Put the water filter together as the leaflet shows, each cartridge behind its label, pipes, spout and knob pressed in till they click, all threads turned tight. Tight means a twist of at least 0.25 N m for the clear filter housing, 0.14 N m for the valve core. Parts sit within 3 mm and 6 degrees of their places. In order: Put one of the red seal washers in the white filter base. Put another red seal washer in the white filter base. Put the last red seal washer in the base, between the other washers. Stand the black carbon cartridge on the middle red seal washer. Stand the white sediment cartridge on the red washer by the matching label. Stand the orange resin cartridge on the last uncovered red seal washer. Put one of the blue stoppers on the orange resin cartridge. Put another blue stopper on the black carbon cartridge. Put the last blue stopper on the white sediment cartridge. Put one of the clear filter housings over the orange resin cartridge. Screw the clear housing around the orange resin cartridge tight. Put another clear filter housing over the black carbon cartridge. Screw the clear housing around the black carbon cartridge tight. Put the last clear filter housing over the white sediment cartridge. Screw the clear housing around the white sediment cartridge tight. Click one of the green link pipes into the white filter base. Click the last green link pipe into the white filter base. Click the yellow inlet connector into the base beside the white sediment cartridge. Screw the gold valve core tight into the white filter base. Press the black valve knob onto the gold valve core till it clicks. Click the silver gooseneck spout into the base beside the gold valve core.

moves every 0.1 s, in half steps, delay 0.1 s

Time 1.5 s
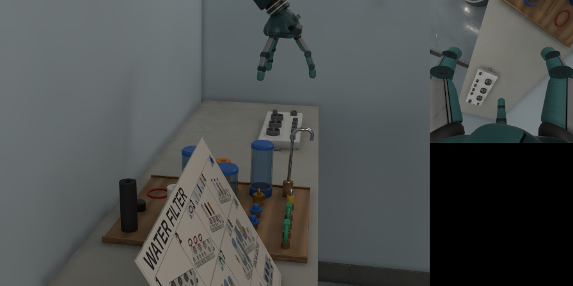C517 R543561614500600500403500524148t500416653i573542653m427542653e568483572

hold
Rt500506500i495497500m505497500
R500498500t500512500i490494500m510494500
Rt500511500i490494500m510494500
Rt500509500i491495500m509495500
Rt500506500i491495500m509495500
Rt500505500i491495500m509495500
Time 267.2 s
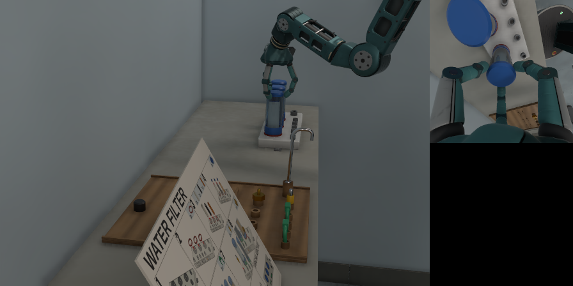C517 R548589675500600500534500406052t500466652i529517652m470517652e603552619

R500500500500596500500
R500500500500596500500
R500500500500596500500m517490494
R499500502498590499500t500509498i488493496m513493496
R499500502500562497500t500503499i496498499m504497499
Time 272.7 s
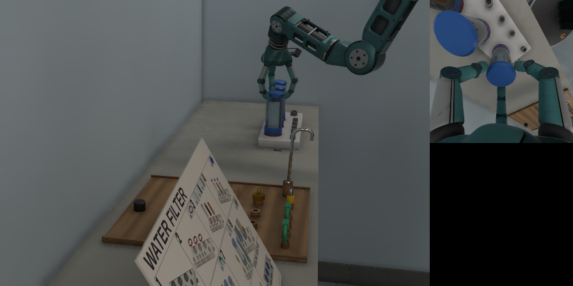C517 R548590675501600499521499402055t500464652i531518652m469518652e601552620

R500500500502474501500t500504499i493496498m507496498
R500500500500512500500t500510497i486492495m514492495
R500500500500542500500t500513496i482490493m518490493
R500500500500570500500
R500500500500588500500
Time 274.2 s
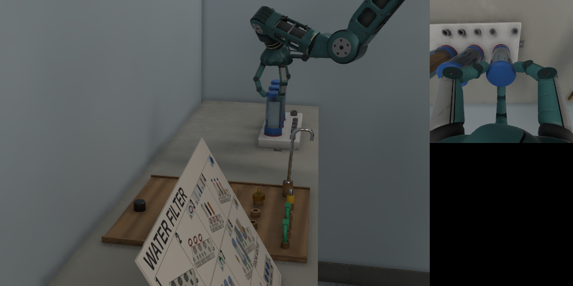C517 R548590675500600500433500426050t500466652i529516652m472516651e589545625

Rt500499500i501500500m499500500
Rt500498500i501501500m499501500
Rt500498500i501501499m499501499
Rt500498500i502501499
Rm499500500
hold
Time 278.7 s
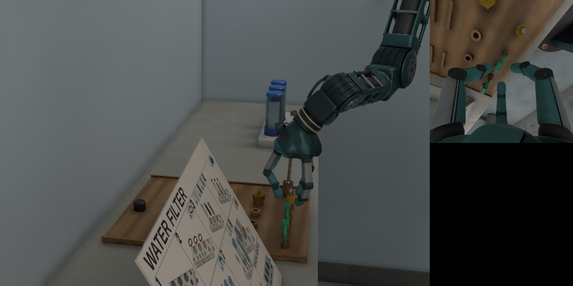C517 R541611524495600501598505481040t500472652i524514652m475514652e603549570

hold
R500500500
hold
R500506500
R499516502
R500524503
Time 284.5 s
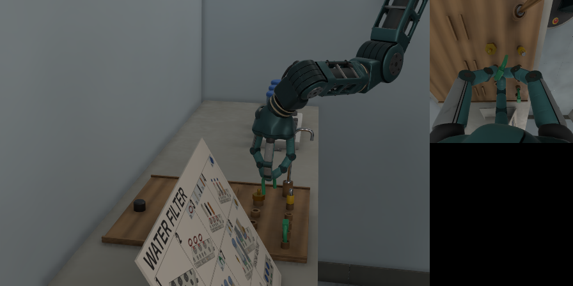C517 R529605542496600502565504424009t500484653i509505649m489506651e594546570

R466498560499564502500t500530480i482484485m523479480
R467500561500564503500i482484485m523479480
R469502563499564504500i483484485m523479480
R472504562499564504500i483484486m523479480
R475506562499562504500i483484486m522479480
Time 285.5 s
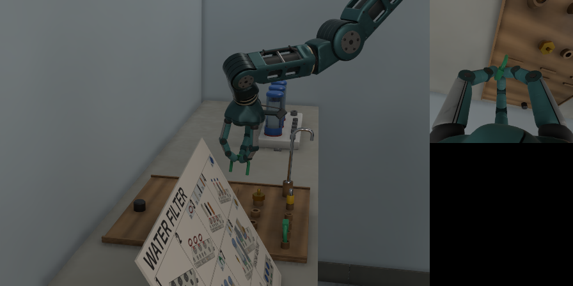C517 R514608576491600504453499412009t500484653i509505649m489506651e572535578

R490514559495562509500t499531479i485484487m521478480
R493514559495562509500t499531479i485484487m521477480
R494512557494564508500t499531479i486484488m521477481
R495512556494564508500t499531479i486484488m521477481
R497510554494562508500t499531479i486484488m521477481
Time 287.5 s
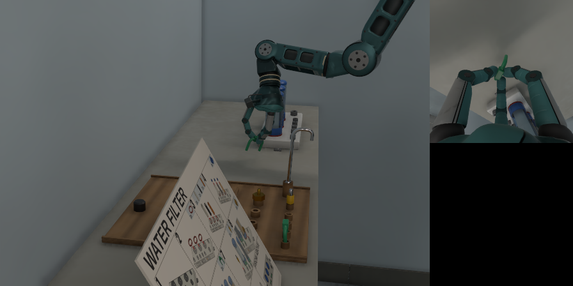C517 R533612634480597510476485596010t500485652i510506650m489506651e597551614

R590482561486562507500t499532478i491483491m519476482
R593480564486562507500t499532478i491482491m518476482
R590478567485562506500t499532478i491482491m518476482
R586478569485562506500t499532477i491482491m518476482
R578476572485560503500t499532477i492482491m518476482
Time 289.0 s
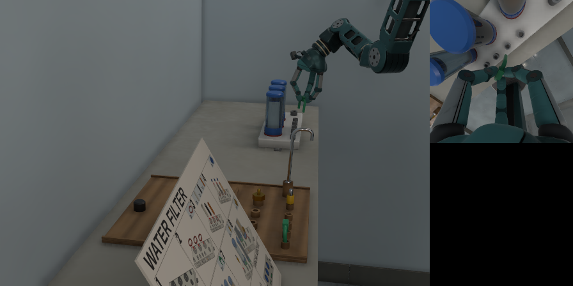C517 R574597692484599500598516506010t500485652i511506650m489507651e619553629

R482532563488548495500t499532478i488482489m521477480
R487544541495532496500t499532478i488482489m521477480
R493544521500516497500t499532478i489482490m521477481
R498532506t499532478i489482490m520477481
R499516502t499530480i493484492m517478484
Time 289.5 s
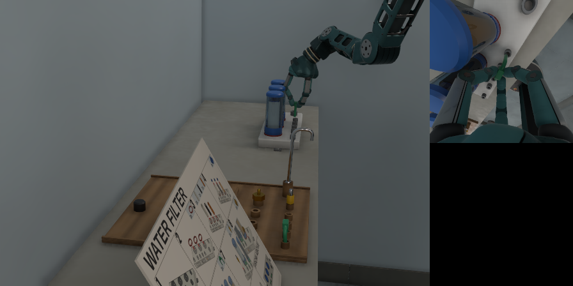C517 R571606704486599497596512473010t500485652i510506649m489506651e616548638

Rt499525485i497487496m512482489
R500502497500500500500t499525485i497487496m512482489
Rt499525485i497487496m512482489
Rt499527483i497487495m513482489
R500500500t499527483i497487495m513482489
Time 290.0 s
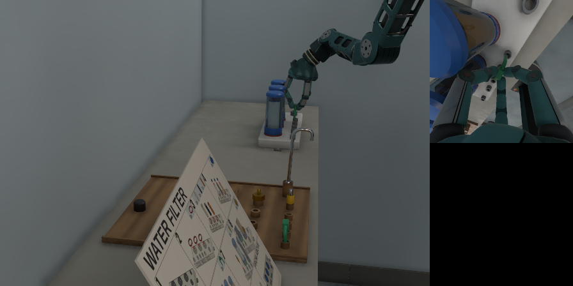C517 R571607704486599497596512473011t500485652i511506650m488507651e616548638

R500502500501502496500t499526483i497487495m513482489
R500506500504506493500t499526484i496487496m513482489
R501510498t499526484i497487496m513482489
R501514498t499526484i496487496m513482489
R500516500t499526484i496487495m513482489
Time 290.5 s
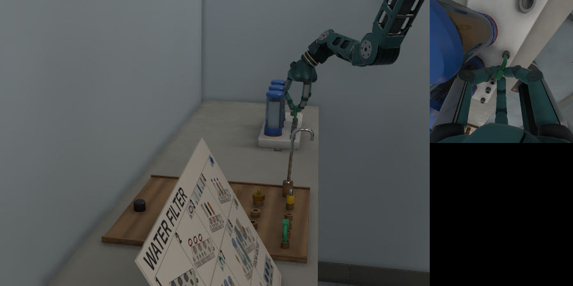C517 R571609704490599499595510471011t500485652i511506650m488507651e615548637

R500516500t499526484i496487495m513482489
R500510500t499526484i496487495m513482489
R500506500t499526484i496487495m513482489
Rt499526484i496487495m513482489
Rt499526484i497487495m513482489
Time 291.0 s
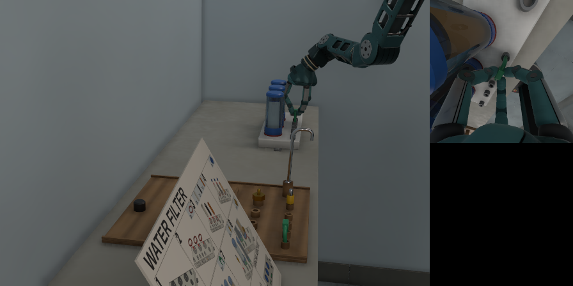C517 R571612704489599499595510471011t500485652i511506650m488507651e615548638

Rt499526484i497487495m513482489
Rt499526484i497487496m513482489
Rt499532478i493485493m516480486
R500506500t499534476i490483491m519479483
R500512500t499535475i489483491m520478483
R500516500t499533477i490483491m520478483
R500522500t499534476i486481488m524476478
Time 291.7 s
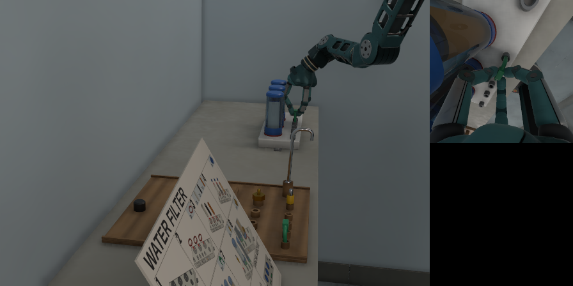C517 R571612704489599499595510471010t500485652i510506649m489507651e615548638

R499528502t499536473i482479484m527475474
R499532502t500535475i467481469m537479465
R500534500
R500534500i469482471m536479467
R499532502i471483473m534480469
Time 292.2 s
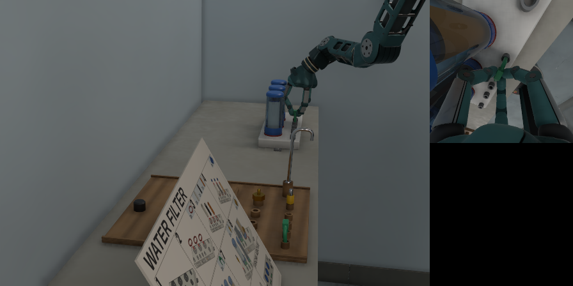C517 R571613704488599500595511471007t500484652i507504647m491505648e615548638

hold
hold
R497522500497502495500
R497514500t500530483i478487483m525485480
R497506500t500511495i492495495m510494494
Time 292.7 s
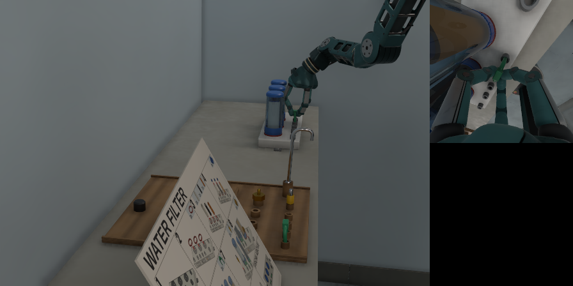C517 R572614704488599500595511472005t500483652i505503646m493504647e615548638

R497500500t500499500i500500499m501500500
R497498500i501500500m499500500
R496496502t500499499i501501499m499500499
Rt500499499i501501499m499501499
Rt500499499i501501499m499501499
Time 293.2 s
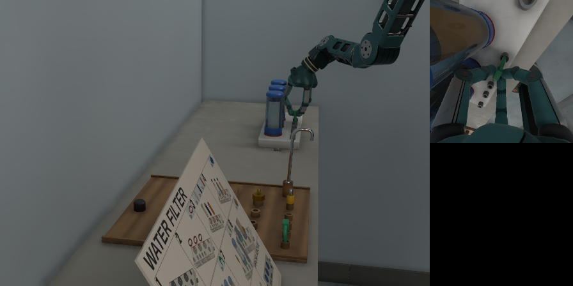C517 R572613704490599498595509471010t500479653i508504647m490506649e615548638

Ri501501500
hold
hold
hold
R496486502
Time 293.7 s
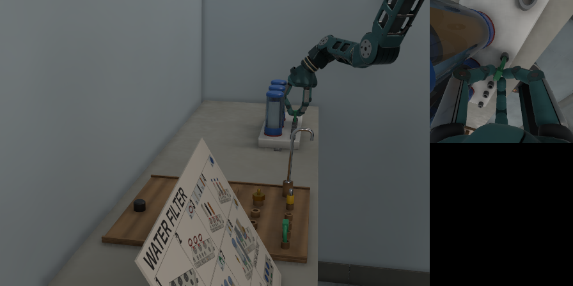C517 R572613704490599498595509471014t500479652i509505646m488507648e615548638

R498472499
R510460482502496501500
R522458458502490501500t500497501i503502501m498501500
R534472424500484500500t500493500i510506503m491505502
R536488397500480500500t500494500i512507504m489506503
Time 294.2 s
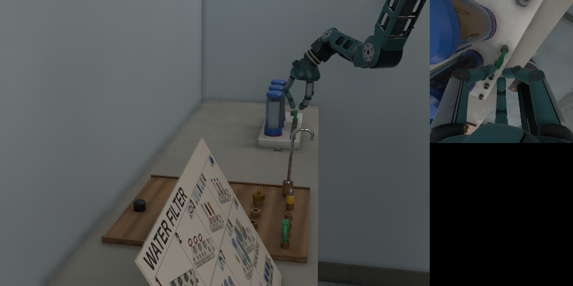C517 R574606700490599499596510474015t500478652i510506647m488507648e617551633

R520500379500476497500i510506504m491505503
R496504372501476496500i506504503m494503502
R470506374499476494500i504502502m497502502
R450506378499478494500m498501501
R437506385499480494500
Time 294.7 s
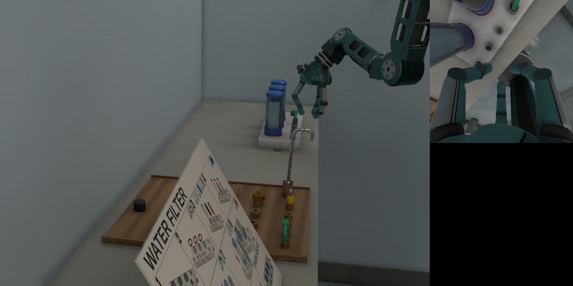C517 R576604669492600499600508494038t500472652i523513652m477513652e623558609

R431504389499482494500
R427504393499482494500
R426504395498482496500
R426504392498482496500
R427504390498482496500
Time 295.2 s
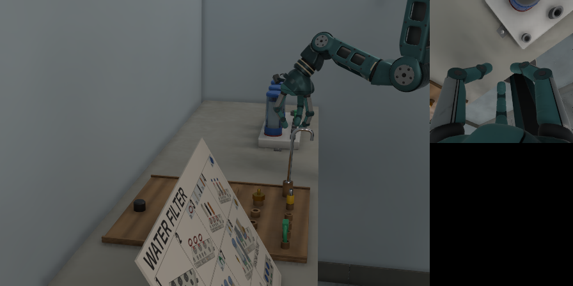C517 R558605640499600498599502512039t500472652i524514652m476514652e626558601

R428504389498482496500
R432502387497482495500
R437502385497482495500
R438502384498480496500
R442504382495480496500
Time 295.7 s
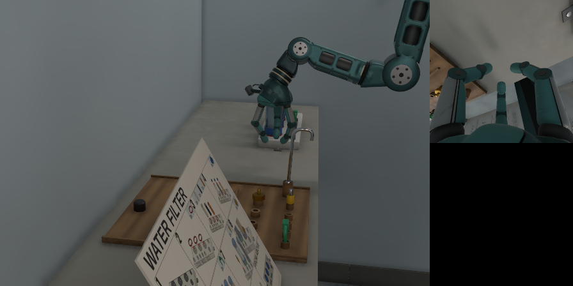C517 R540606610505600498596496529039t500472652i524514652m476514652e618558602

R448504381495478496500
R452504380495478496500
R459506378495478496500
R467506374495478496500
R474504372494476498500
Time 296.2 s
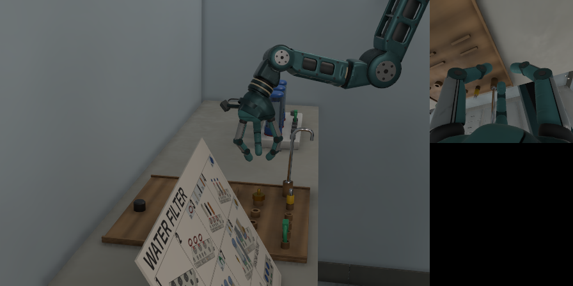C517 R526608577510599497588493548039t500472652i524514652m476514652e602554596

R484502372494478498500
R495502371494480498500
R506500370496480499500
R515498372496482499500
R522498373498484499500
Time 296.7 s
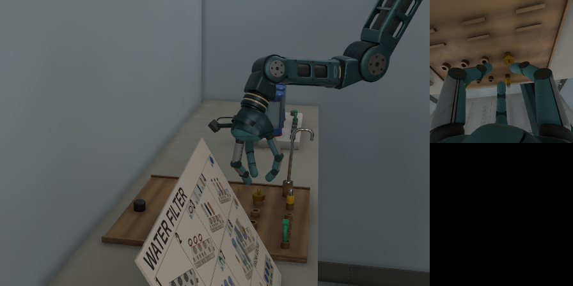C517 R523609543513599496576492565039t500472652i524514652m476514652e590548583

R528498375498486499500
R530498385498488499500
R529500399497488500500
R524506424497492500500
R516512449500496500500
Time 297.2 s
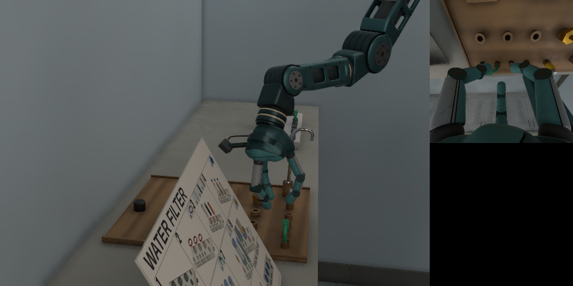C517 R531608511515599497567492574039t500472652i524514652m476514652e585539566

R508512475500498500500
R501508493
R500506500
hold
hold
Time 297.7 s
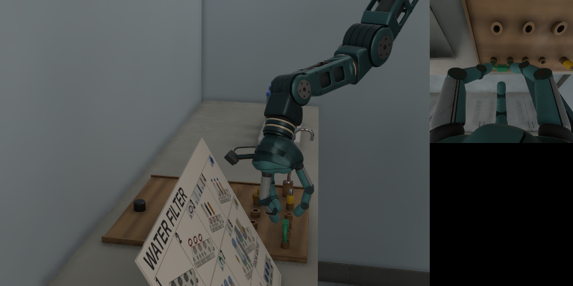C517 R533611504515599498565492575039t500472652i524514652m476514652e584535560

hold
R500504503
R502508504
R502514504
R500516503
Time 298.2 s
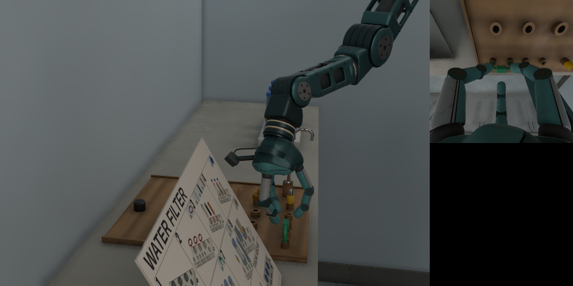C517 R533612504515599497565492575039t500472652i524514652m476514652e584535561

R500520500
R500522500
R500518500
R498510499
R500504500
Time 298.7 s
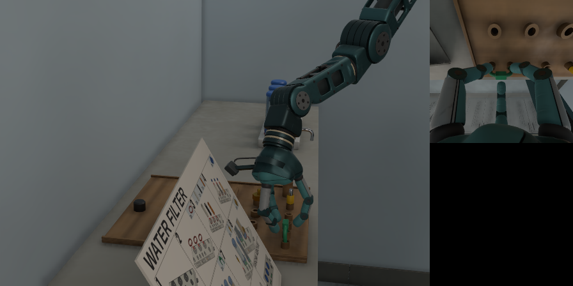C517 R533617504515599497565492575039t500472652i524514652m476514652e582533559

hold
hold
Rt500502500i498499500m502499500
Rt500504500i496498500m504498500
Rt500504500
Rt500504500i496497500m504498500
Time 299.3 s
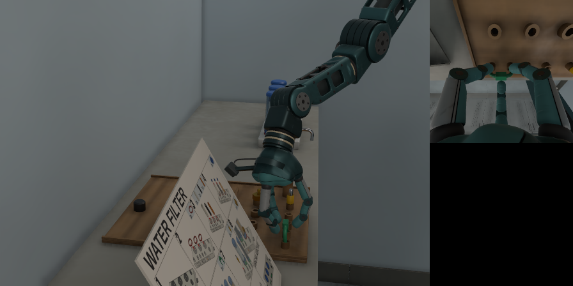C517 R533617504515599497565492575034t500475652i522513652m478513652e582533559

Rt500504500i496497500m504498500
Rt500504500i496497500m504498500
Rt500504500i496497500m504498500
Rt500504500i496497500m504498500
Rt500504500i495497500m504498500
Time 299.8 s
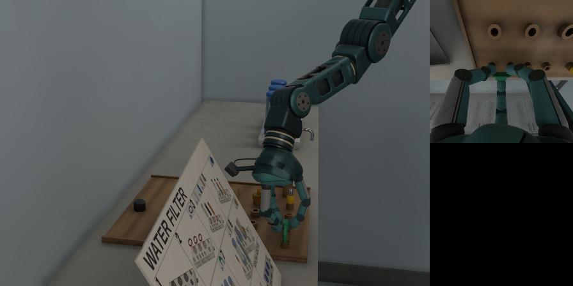C517 R533617504515599497565492575021t500481652i516509653m483510652e582533559

Rt500504500i495497500m504497500
Rt500500501i499499499m501499499
Rt500503498i494497496m506497496
Rt500508496i489494494m511494494
Rt500511494i486492492m514492492
